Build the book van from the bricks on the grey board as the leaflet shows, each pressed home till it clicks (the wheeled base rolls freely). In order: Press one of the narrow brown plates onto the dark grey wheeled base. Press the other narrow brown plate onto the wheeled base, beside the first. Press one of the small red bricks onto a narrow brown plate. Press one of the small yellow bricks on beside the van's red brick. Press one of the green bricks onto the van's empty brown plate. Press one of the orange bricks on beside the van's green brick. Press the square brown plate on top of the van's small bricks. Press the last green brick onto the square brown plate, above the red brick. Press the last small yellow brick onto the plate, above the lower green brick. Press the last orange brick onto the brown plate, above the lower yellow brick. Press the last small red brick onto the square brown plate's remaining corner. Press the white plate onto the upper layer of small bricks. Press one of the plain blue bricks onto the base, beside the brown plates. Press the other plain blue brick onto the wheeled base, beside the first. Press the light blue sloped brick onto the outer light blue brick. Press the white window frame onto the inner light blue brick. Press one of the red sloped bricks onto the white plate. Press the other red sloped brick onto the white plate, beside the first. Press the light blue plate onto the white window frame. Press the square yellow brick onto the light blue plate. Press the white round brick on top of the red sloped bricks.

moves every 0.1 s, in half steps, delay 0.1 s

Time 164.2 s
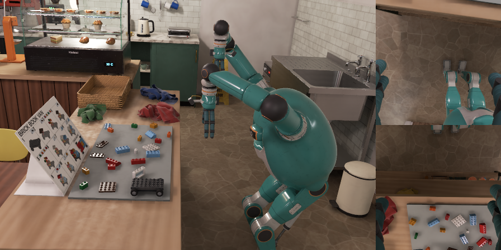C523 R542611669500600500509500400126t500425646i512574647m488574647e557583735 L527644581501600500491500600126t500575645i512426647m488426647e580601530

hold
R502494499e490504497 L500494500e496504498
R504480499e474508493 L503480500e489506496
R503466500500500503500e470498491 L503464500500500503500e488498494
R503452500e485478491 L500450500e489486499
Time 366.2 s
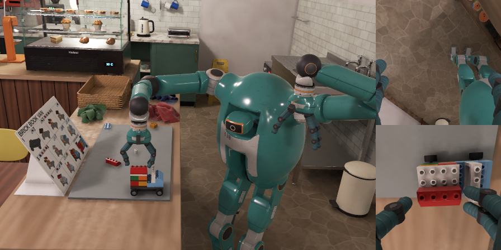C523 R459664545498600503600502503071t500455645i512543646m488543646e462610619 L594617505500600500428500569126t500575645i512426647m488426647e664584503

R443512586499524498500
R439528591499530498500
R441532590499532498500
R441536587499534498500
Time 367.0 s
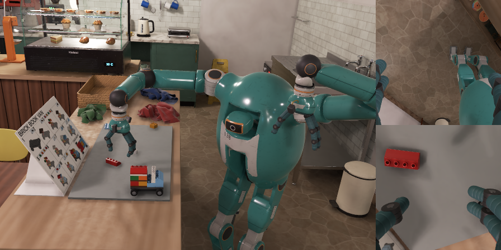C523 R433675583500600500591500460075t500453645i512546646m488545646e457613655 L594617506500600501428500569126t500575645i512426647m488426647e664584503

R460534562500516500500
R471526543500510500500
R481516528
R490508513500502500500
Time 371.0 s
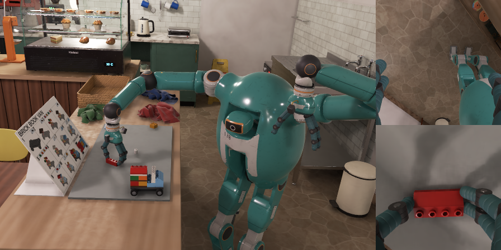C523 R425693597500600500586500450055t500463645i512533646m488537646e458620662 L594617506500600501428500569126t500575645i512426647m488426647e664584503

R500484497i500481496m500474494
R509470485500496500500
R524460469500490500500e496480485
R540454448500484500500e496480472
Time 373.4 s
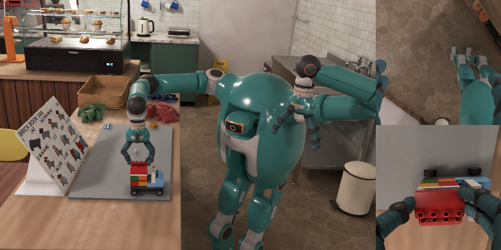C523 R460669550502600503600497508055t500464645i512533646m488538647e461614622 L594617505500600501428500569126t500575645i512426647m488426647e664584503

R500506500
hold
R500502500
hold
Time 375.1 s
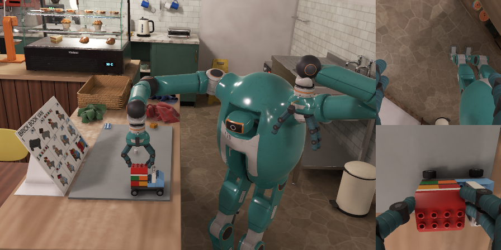C523 R460672550503600505600496509055t500465644i512534645m488538646e461615620 L594617506500600501428500569126t500575645i512426647m488426647e664584502

R497502500t500507499i500494500m500493500
R497496500t500499500i500501500m500501500
R500492500t500498500i500502500m500501500
R500484500t500497500i500504500m500502500
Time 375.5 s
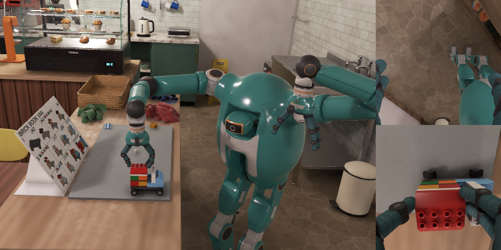C523 R459671549503600506600497508058t500462645i512535646m488541647e461615620 L594617505500600501428500569126t500575645i512426647m488426647e664584502

R500476500t500496500i500505500m500503500
R500464500t500487501i500513501m500511500
R500456500t500487501i500513501m500510500
Rm500506499
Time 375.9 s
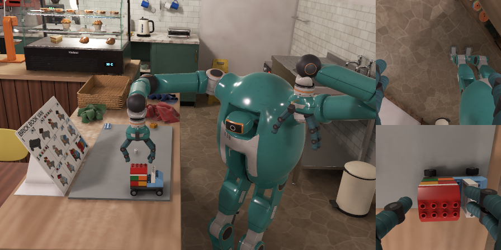C523 R459663550502600506600498508079t500452646i512546647m488549647e461611621 L594617506500600500428500569126t500575645i512426647m488426647e664584503

R502502499i500505500m500502500
hold
R500506500
hold
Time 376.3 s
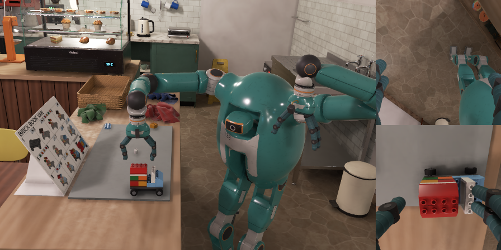C523 R460663550502600506600497508086t500448646i512551647m488551647e461611620 L594617506500600501428500569126t500575645i512426647m488426647e664584503

R500502500
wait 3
R502504499
hold
R500502500
hold
hold
Rt500499500i500502500m500501500
Rt500493501i500507501m500507501
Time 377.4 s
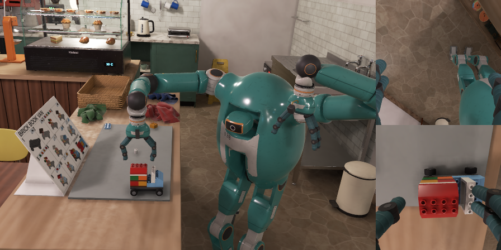C523 R460663549502600506600497508087t500448646i512551647m488551647e461612620 L594617506500600501428500569126t500575645i512426647m488426647e664584503

Rt500488502i500515501m500513501
Rt500480500i500518500m500515500
Rt500486500m500515499
Rt500492499i500508499m500510499
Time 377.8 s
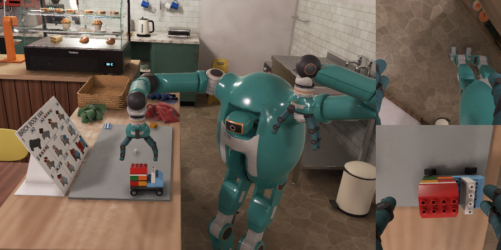C523 R460663549502600506600497508124t500429647i512570647m488568647e461612620 L594617506500600501428500569126t500575645i512426647m488426647e664584503

Rt500495498
Rt500498499i500502500
Ri500501500
R496498511500502500500t500509500i500491500m500492500
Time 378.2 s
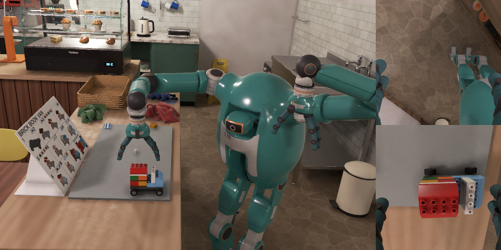C523 R460663549502600506600497508126t500425645i512574647m488574647e461612620 L594617506500600501428500569126t500575645i512426647m488426647e664584503

R488494530500504500500t500512500i500488500m500488500e491490530
R476494554500510500500t500511500i500489500m500489500e485488555
R467500577499514498500t500508499i500490499m500490499e481494579
R458508599499520498500t500506500i500489500m500489500e483498598
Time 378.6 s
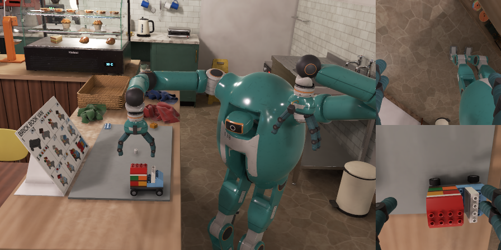C523 R455663561503600505600497501104t500439646i512560647m488560647e458610632 L594617505500600501428500569126t500575645i512426647m488426647e664584503

R454512613500526500500t500506500i500489500m500489500e488496611
R450514618500530500500t500506500i500488500m500488500e496490615
R451518620500534500500t500507500i500489496m500489496
R450516618500538500500t500508500i500488491m500489491
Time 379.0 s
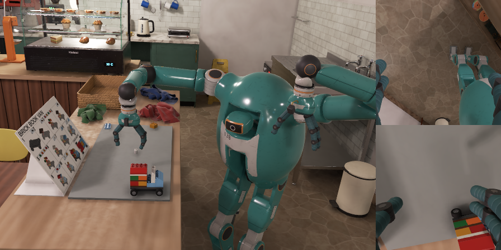C523 R444666586503600504598498479081t500446646i512545646m488545646e457608657 L594617506500600501428500569126t500575645i512426647m488426647e664584502

R449516616500540500500t500508500i500494493m500492492
R450520618500542500500t500509496i500496493m500495493
R450520618498544501500t500509492i500497494m500497494
R450520618498544501500t500509489m500498496
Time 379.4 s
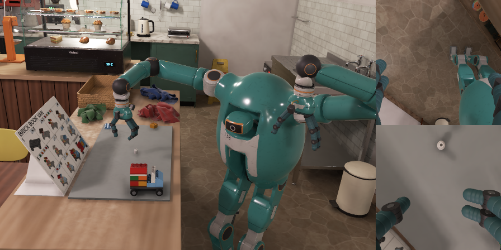C523 R433670613503600502586498449061t500458642i512536636m488535636e463604678 L594617506500600501428500569126t500575645i512426647m488426647e664584502

R450520618498544501500t500505493
R450520618501546502500t500503495
R450520618501546502500t500502500i500499500m500499500
R450522618500544503500t500502503i500496500m500497500
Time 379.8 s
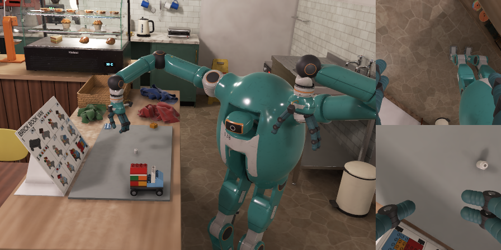C523 R422674639503600500563499422053t500464634i512535634m488534634e471598691 L594617506500600501428500569126t500575645i512426647m488426647e664584502

R450522618500542503500t500500499i500500501m500501500
R449522616501538502500i500501500m500501500
R449522619501536502500
R450522618501534502500t500500499
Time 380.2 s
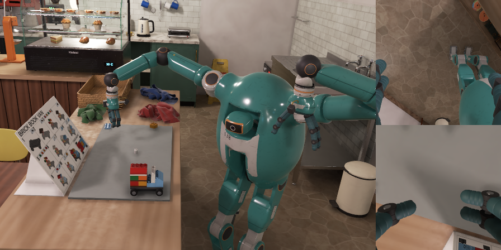C523 R411679665501600499537499407053t500464633i512534634m488534634e474597695 L594617506500600501428500569126t500575645i512426647m488426647e664584502

R450522618501532502500
R453522608501526502500
R459520596502518503500
R468514573502512503500
